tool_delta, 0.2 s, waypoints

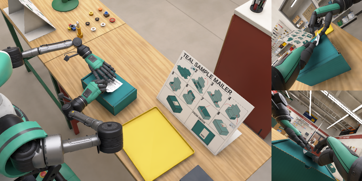R -160 1114 892, 56 58 59, 40 -81 43, 14, tips 15 31 124, 24 60 125, 6 60 126, -10 40 66, -22 39 60. L -189 1181 1000, 26 94 -22, -71 34 62, 29, tips 55 -104 74, 26 -143 97, 4 -153 102, -18 -145 98, -40 -123 85. Base. Camera 2048, 0 79 61, 100 0 0

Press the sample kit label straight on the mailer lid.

R500500500t501500500i500500500r500500500l500500500 L500500518500500500499t500500500i500500500m500500501r500500500l500499500 B500500500
